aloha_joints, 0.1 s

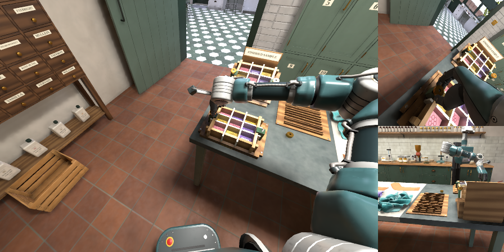R joints 101 48 -113 109 54 -69 90, 577 -171 89, -1 0 -100, 95 -30 -1, 20, tips 14 29 124, 24 65 126, 6 64 125, -10 43 56, -22 41 51. Torso joints 639. Base. Camera 130 -12 555, 62 -6 -78, -10 -99 0
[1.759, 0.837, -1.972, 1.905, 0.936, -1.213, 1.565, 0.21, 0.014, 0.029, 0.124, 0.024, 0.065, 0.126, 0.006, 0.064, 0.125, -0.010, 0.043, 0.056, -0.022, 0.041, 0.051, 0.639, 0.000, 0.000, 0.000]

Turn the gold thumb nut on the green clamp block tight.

[1.742, 0.784, -1.953, 1.881, 0.948, -1.341, 1.719, 0.05, 0.019, 0.053, 0.116, 0.022, 0.051, 0.122, 0.005, 0.053, 0.120, -0.010, 0.043, 0.056, -0.021, 0.041, 0.052, 0.639, 0.000, 0.000, 0.000]
